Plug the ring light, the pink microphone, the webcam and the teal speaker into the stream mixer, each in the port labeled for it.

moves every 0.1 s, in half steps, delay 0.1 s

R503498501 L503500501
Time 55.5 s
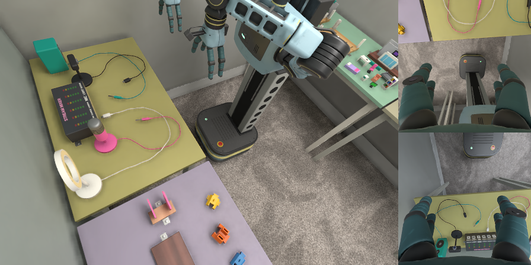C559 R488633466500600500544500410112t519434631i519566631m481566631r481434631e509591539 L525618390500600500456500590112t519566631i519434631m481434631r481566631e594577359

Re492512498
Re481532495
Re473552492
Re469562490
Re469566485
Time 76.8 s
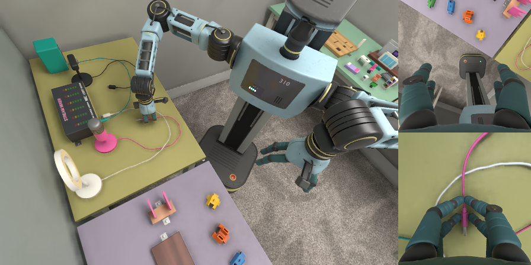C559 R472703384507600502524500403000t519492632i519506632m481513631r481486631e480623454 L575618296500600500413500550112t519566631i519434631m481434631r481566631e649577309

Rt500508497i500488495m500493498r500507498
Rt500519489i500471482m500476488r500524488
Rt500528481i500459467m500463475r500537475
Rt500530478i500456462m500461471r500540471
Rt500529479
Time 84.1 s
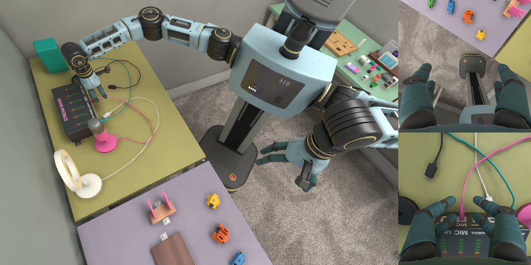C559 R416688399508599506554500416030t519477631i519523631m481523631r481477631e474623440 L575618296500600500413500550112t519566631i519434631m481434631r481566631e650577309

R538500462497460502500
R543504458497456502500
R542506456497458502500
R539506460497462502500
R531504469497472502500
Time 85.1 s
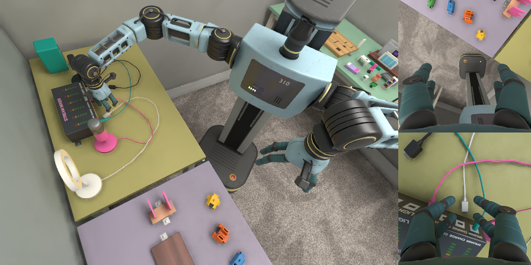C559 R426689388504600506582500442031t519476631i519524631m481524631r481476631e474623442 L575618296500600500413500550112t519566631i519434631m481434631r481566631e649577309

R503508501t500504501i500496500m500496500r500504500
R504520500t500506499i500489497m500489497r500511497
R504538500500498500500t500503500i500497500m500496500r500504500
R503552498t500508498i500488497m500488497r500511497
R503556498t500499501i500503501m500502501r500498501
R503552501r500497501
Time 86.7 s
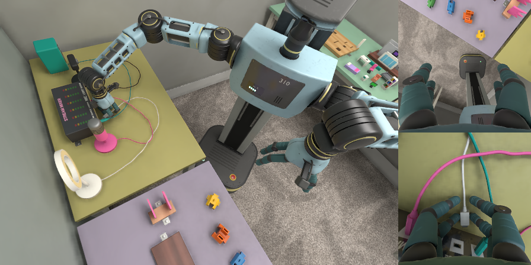C559 R426703388504600505582500443014t519486631i519516631m481517631r481483631e474625439 L575618296500600500413500550112t519566631i519434631m481434631r481566631e649577309

Rt500505500i500495500m500501500r500501500
Rt500505500i500495500m500501500
Rt500505500i500495500r500500499
Rt500505500i500495500
Rt500505500i500495500
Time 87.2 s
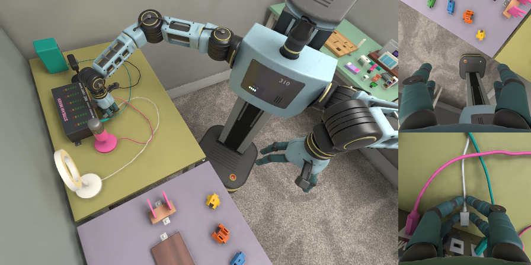C559 R426703388504600505582500443000t519493631i519509631m481516631r481483631e474625439 L575618296500600500413500550112t519566631i519434631m481434631r481566631e649577309

Rt500506500i500494500
Rt500506499i500493499r500499500
Rt500504498i500495498m500499500r500501500
Rt500515492i500479488m500482493r500518493
Rt500525484i500465475m500467481r500533482
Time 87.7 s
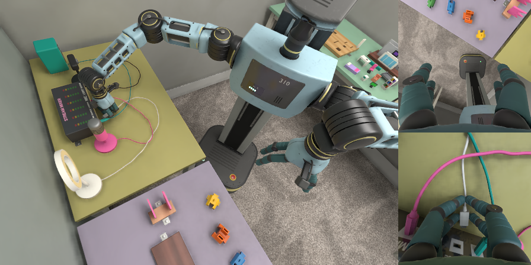C559 R426703387504600505582499443000t519494633i519508633m481515631r481483631e474625439 L575618296500600500413500550112t519566631i519434631m481434631r481566631e649577309

Rt500531478i500457463m500459471r500541472
hold
Ri500458464
hold
R501502502
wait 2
R504492503
R506480506
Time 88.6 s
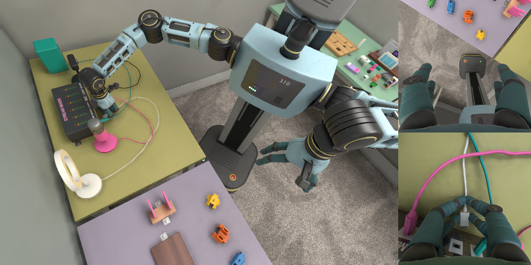C559 R426703387504600505582499443000t519497631i519506632m481513630r481486630e474625439 L575618296500600500413500550112t519566631i519434631m481434631r481566631e649577309

R509456508
R512436514
R509432520
R504442528500502500500
R497458531500510500500
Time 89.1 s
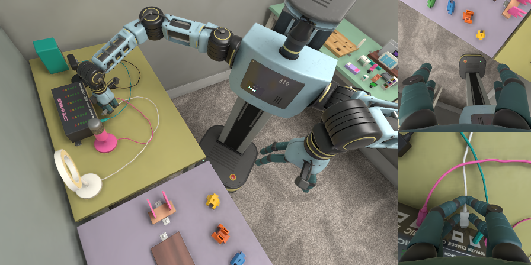C559 R427696389504600505582500443000t519497631i519506632m481513630r481486630e475624443 L575618296500600500413500550112t519566631i519434631m481434631r481566631e650577309

R489472538500518500500
R478484554502530499500
R467490571500538500500
R462496583500540500500
R462498583500540500500
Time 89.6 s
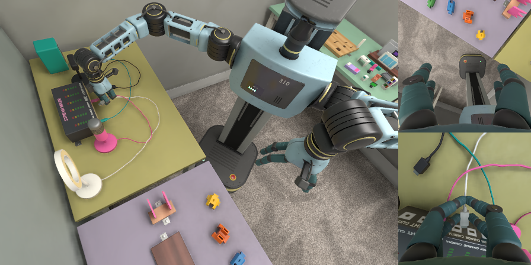C559 R423690399505600504572499430000t519497631i519506632m481513630r481486630e477622448 L575618296500600500413500550112t519566631i519434631m481434631r481566631e649577309

R468500569500534500500
R476502550501528502500
R477510533501520502500
R477520524
R478526515
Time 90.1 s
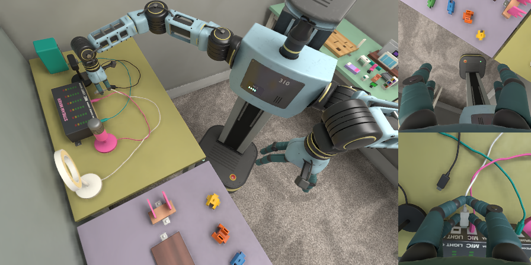C559 R417691410506600503557499418000t519497631i519506632m481513630r481486630e478622450 L575618296500600500413500550112t519566631i519434631m481434631r481566631e650577309

R483526507
hold
R496508500
hold
hold
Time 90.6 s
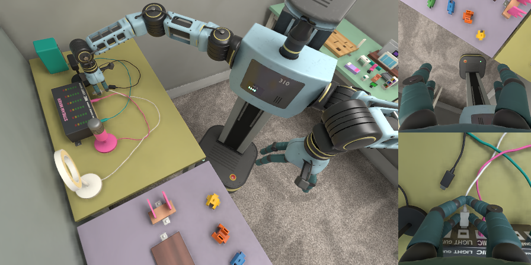C559 R414695412506600503555500416000t519497631i519506632m481513630r481486630e476623447 L575618296500600500413500550112t519566631i519434631m481434631r481566631e650577309

R503498501
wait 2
R500498500502500499500
R496498497503500496500
R490496494503500494500
R485496490505500493500
R484496488
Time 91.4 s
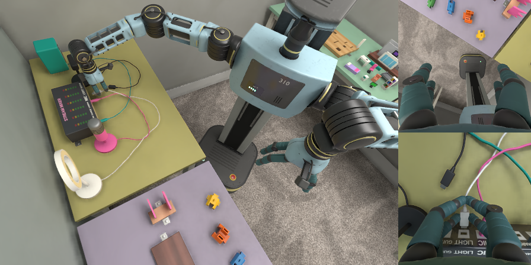C559 R413695412508600505555500416000t519497631i519506632m481513630r481486630e475624443 L575618296500600500413500550112t519566631i519434631m481434631r481566631e650577309

R485498490503500496500
R485498490
R485498490
R481498487
R479498487
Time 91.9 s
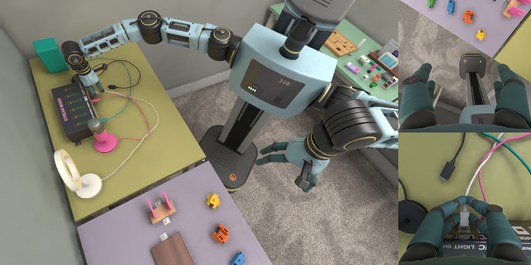C559 R409695410510599506555499416000t519497631i519506632m481513630r481486630e473625436 L575618296500600500413500550112t519566631i519434631m481434631r481566631e650577309

R478498485t499528480
R480498486
R484498488
hold
R490500494
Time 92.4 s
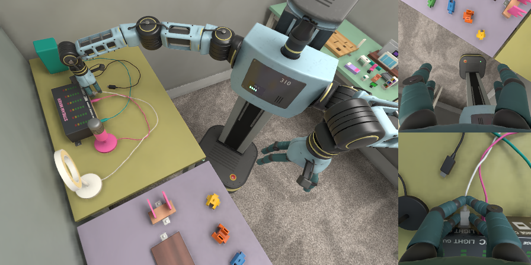C559 R407695408511599506555499416000t519497631i519506632m481513631r481486630e472627429 L576617296500600500413500550112t519566631i519434631m481434631r481566631e649577309

R497500499
R504500503
R507500505
R508500502
hold
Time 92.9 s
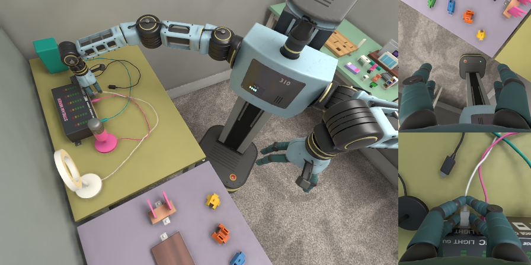C559 R408695409510599506555500416000t519497631i519506632m481513631r481486630e472626432 L575618296500600500413500550112t519566631i519434631m481434631r481566631e649577309

hold
hold
hold
R503498501i500459465m500461472r500538473
Rt500518487i500468477m500469481r500530482
R503498501t500499497i500492493m500489495r500511495
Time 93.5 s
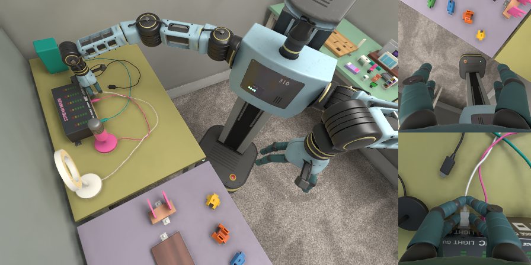C559 R408695409510599506555500416000t518497631i519506632m481513631r481486630e472626434 L575618296500600500413500550112t519566631i519434631m481434631r481566631e650577309

Rt500485500i500511498m500504500r500496500
R503498501t500485501i500515500m500507501r500495501
R503496501m500507500r500495501
R503486501i500507501r500496501
R506474503m500501500r500498500
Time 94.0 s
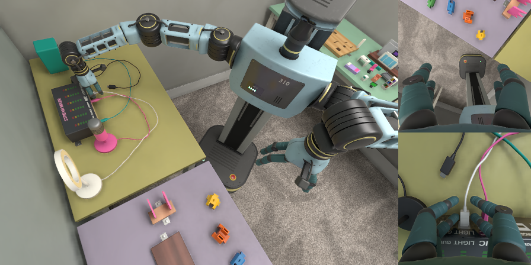C559 R408695409510599506555499416022t519481631i519519631m481520631r481480631e472626434 L575618296500600500413500550112t519566631i519434631m481434631r481566631e650577309

R512460509r500499500
R520452514t500495500i500505500m500503500r500496500
R520458516500506500500
R520472516500514500500
R524486523499526503500
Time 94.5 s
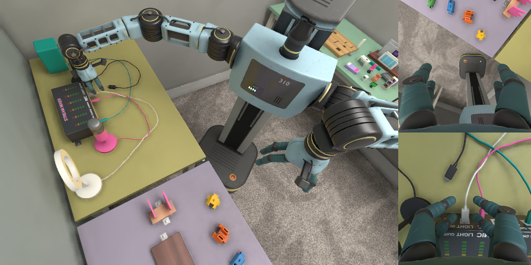C559 R410688411510599506554500416030t519477631i519523631m481523631r481477631e474624439 L575618296500600500413500550112t519566631i519434631m481434631r481566631e650577309

R531496531499534503500
R541500541499542503500
R547502547499546503500
R550504552499548503500e539496572
R550506552499548503500e541500569 Le497504502
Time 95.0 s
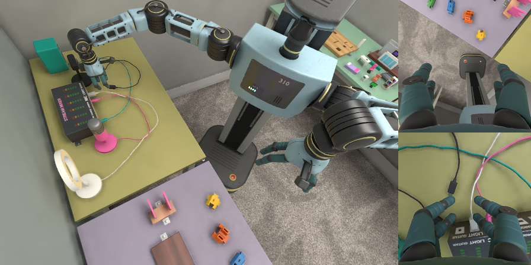C559 R416687417509600503531500405032t519476631i519524631m481524631r481476631e478622450 L575618296500600500413500550112t519566631i519434631m481434631r481566631e650577309

R548506549499546503500
R542504543498540501500
R532504532498530501500
R523500521498522501500
R514500513
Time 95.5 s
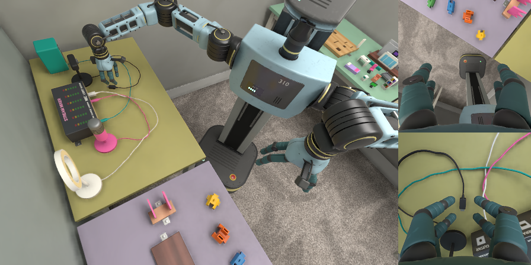C559 R424689426507600500504500400032t519476631i519524631m481524631r481476631e486621462 L575618296500600500413500550112t519566631i519434631m481434631r481566631e649578309

hold
hold
hold
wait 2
R503508501t500503499i500496499m500496499r500505499
R503520501t500512496i500482494m500482494r500519494
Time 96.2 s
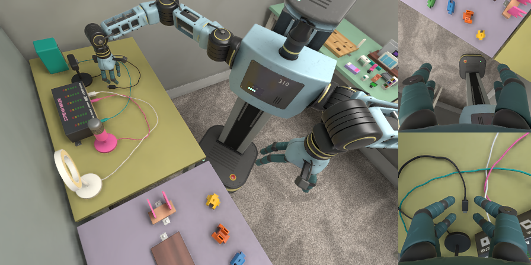C559 R425689427507600500500500400032t519476631i519524631m481524631r481476631e487621464 L575618296500600500413500550112t519566631i519434631m481434631r481566631e649578309

R503540501500502500500t500504499i500493498m500494498r500507498
R504554500t500512496i500481493m500481493r500519493
R503556498t500500501i500499501m500499501r500501501
R503552498500502500500t500496503i500508504m500508504r500492504
R503542501i500512505r500488505
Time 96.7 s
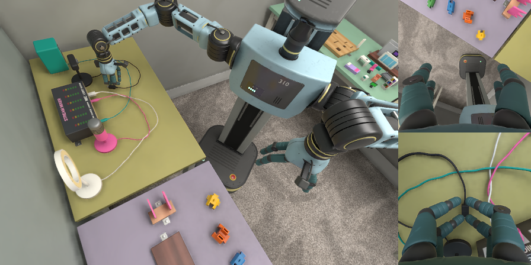C559 R425697427507600500499500400004t519487628i519508626m481508626r481493627e486622463 L575618296500600500413500550112t519566631i519434631m481434631r481566631e649578309

R501534502
R503522501t500498500m500504501
Rr500498500
hold
Rt500505500i500495500m500495500r500505500
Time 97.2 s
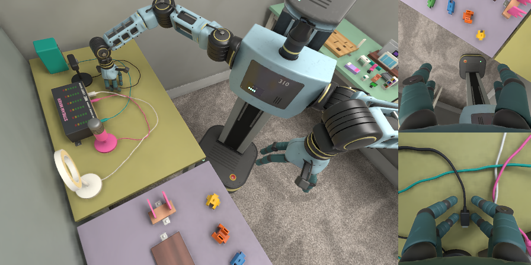C559 R425703427507600500498500400023t519480631i519519631m481519631r481481631e485622461 L575618296500600500413500550112t519566631i519434631m481434631r481566631e649578309

Rt500505500
Rt500505500i500495500
Rt500505500i500495500m500495500r500505500
Rt500505500i500495500m500499500r500501500
Rt500505500i500495500
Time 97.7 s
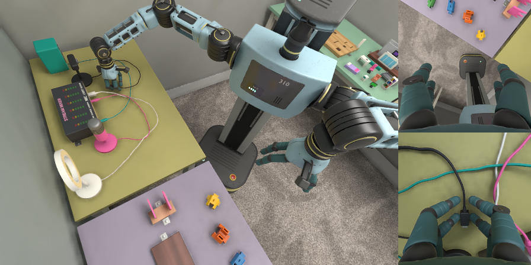C559 R425703427507600500498500400012t519486631i519514631m481516631r481484631e485622461 L575618296500600500413500550112t519566631i519434631m481434631r481566631e649578309

Rt500505500i500495500
Rt500505500i500495500
Rt500505500i500495500
Rt500505500i500495500
Rt500506500i500494500
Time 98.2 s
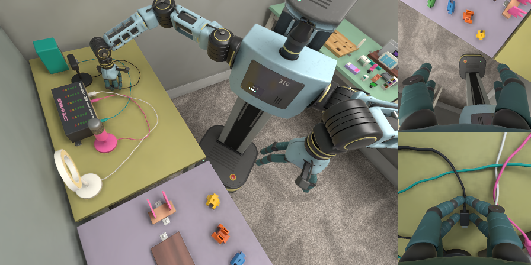C559 R425703427507600500498500400000t519493631i519508632m481516631r481484631e485622461 L575618296500600500413500550112t519566631i519434631m481434631r481566631e649578309

Rt500507499i500492499
Rt500508496i500487494m500490497r500510497
Rt500520489i500470482m500472487r500528487
Rt500529480i500458467m500460474r500540474
Rt500531477i500457462m500458469r500542469
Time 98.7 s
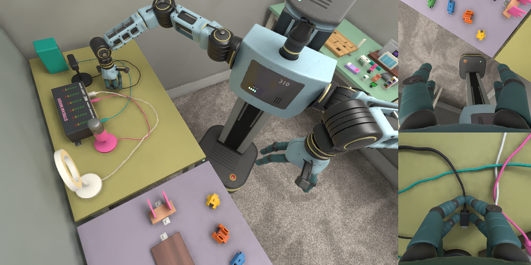C559 R425703427507600500498500400000t519495632i519507633m481514631r481486631e485622461 L575618296500600500413500550112t519566631i519434631m481434631r481566631e649578309

Rt500530478r500542470
Rm500459470
R503502501
R503504501
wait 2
R503494501
R503480501
R502454499e509502511 Le500498500
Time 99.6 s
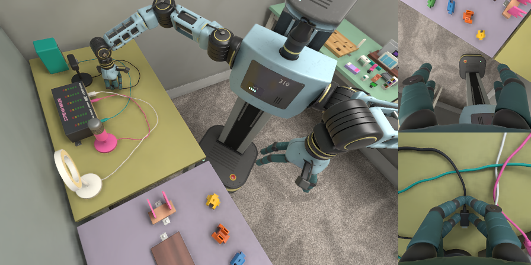C559 R425703427507600500498500400000t519496632i519506632m481513631r481486631e485622461 L575618296500600500413500550112t519566631i519434631m481434631r481566631e649578309

R503430494
R506428485500498500500
R506440478500494500500
R507460471500486500500
R505474465500478500500
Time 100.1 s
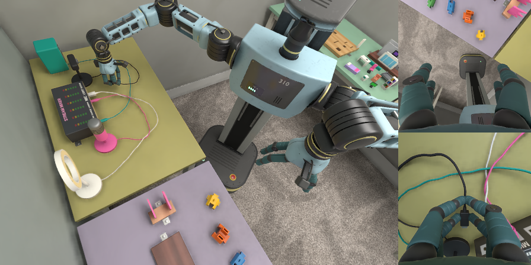C559 R426693425507600500499500400000t519496632i519506632m481513631r481486631e486622463 L575618296500600500413500550112t519566631i519434631m481434631r481566631e649578309

R507486452500468500500
R510492440500460500500
R511496425500454500500
R512498420500452500500
R510498421500452500500
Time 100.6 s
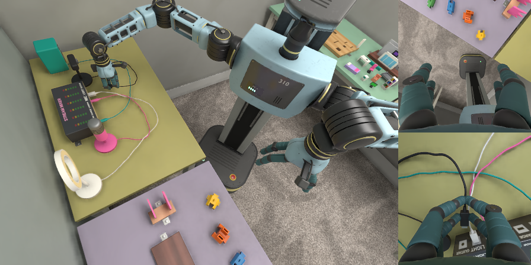C559 R427690415507600502521500402000t519496632i519506632m481513631r481486631e484622459 L575618296500600500413500550112t519566631i519434631m481434631r481566631e649578309

R509500426500454500500
R507500443498462501500
R503504457498470501500
R496512464498480501500
R487520461
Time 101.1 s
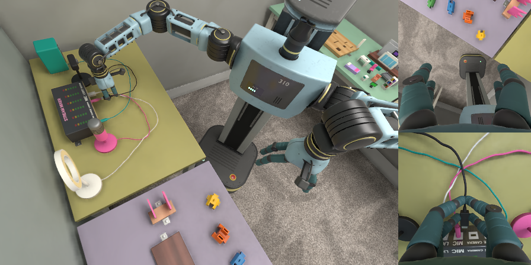C559 R428690401506600503548500412000t519496632i519506632m481513631r481486631e479623452 L575618296500600500413500550112t519566631i519434631m481434631r481566631e649578309

R483524466
R483524473
R488516486
hold
hold
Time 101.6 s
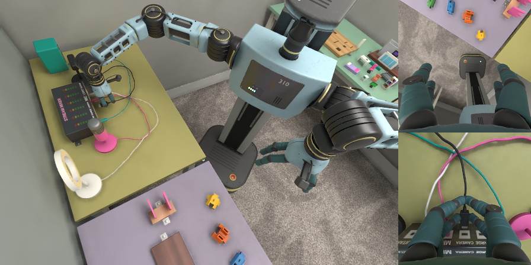C559 R425695395506600504552500415000t519496632i519506632m481513631r481486631e476624445 L575618296500600500413500550112t519566631i519434631m481434631r481566631e649578309

hold
hold
hold
R497498495502500499500
R491498492
R484496488e487498468
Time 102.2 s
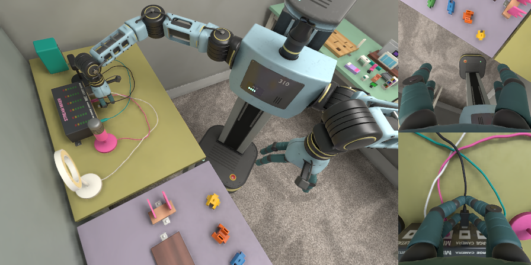C559 R424695395506600504552500415000t519496632i519506632m481513631r481486631e476624445 L575618296500600500413500550112t519566631i519434631m481434631r481566631e649578309

R482496489502500499500e487498468
R482496489e487496468
R482498489
R479498487500500500500
R476498486
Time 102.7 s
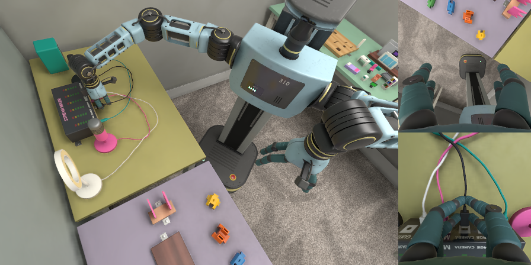C559 R421695393507600505552500415000t519496632i519506632m481513631r481486631e474624439 L575618296500600500413500550112t519566631i519434631m481434631r481566631e650577309

R475498484
R477498483r500541470
Ri500458463
R485498490
R490498494
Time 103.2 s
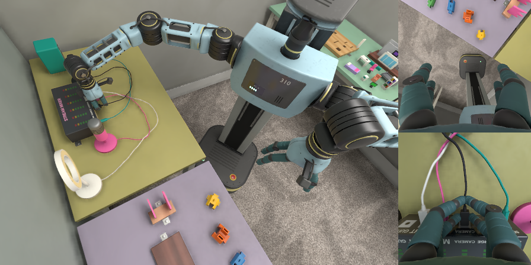C559 R418695391509599505552500415000t519496632i519506632m481514631r481486631e472624433 L576617296500600500413500550112t519566631i519434631m481434631r481566631e649577309

R496498497
R503498501
R508498502
R508498502
hold
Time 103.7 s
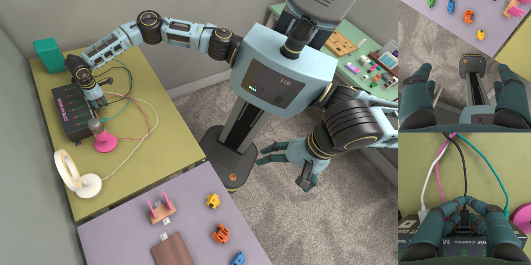C559 R418695391508600505552500415000t519496632i519506632m481513631r481486631e473624435 L575618296500600500413500550112t519566631i519434631m481434631r481566631e649577309

hold
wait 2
R503498501t500529479i500458464
R502498499t500520486i500468476m500468480r500532480
Rt500501496i500492492m500488494r500512494
R502496499t500487500i500511499m500504500r500496500
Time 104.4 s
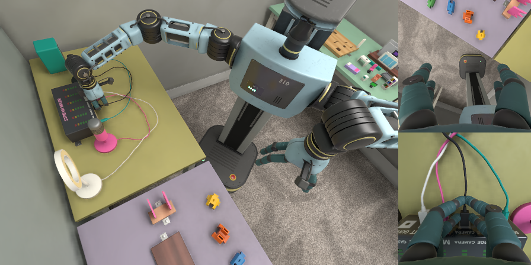C559 R418695391507600505552500415000t519496631i519506632m481514631r481486631e473624436 L575618296500600500413500550112t519566631i519434631m481434631r481566631e650577309

Rt500485500i500515499m500507500r500494500
Rt500486501i500514501m500507500
R503486501t500494500m500504500r500496500
R504474503i500503500m500501500r500499500
R510452506t500501500
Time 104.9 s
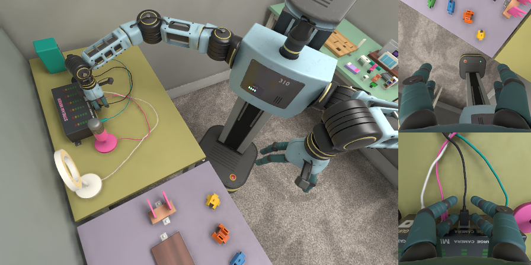C559 R418694391508600505552500415024t519480631i519519631m481520631r481480631e473624436 L575618296500600500413500550112t519566631i519434631m481434631r481566631e650577309

R519436510t500494500i500507500m500506500r500494500
R536422519499500503500t500481500i500519500m500518500r500482500
R550416527497502504500t500473500i500527500m500527500r500473500
R569410537497502506500
R582408543495502507500
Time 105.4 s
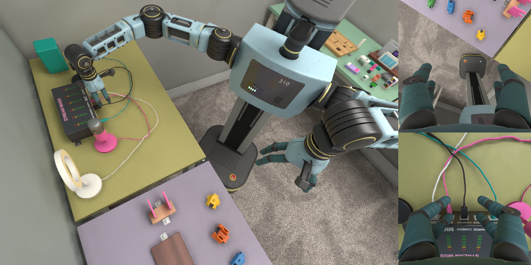C559 R422683393506600504552500415056t519463631i519535631m481534631r481465632e475622444 L575618296500600500413500550112t519566631i519434631m481434631r481566631e650577309

R586410546496502509500
R579420543497502506500
R563438534497502504500
R545458523
R527476512498500501500
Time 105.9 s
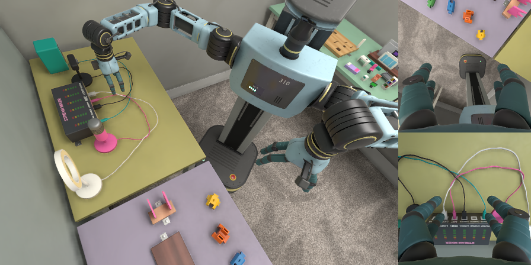C559 R437666401500600501551501414080t519452631i519548631m481548631r481452631e484622460 L575618296500600500413500550112t519566631i519434631m481434631r481566631e649577309

R515488506500500500500
hold
hold
hold
hold
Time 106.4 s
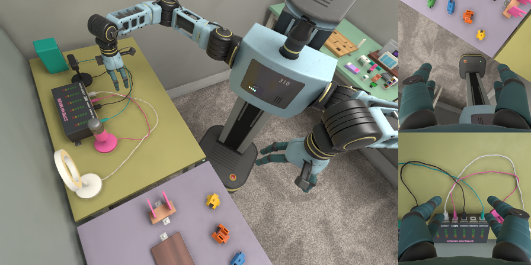C559 R440663403500600500551501414080t519452631i519548631m481548631r481452631e486622463 L575618296500600500413500550112t519566631i519434631m481434631r481566631e649577309

hold
hold
hold
hold
hold
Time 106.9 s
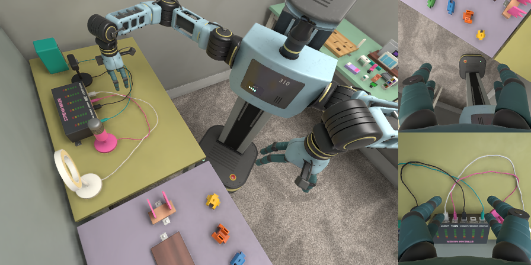C559 R440663403500600501551501414080t519452631i519548631m481548631r481452631e486622462 L575618296500600500413500550112t519566631i519434631m481434631r481566631e649577309

done
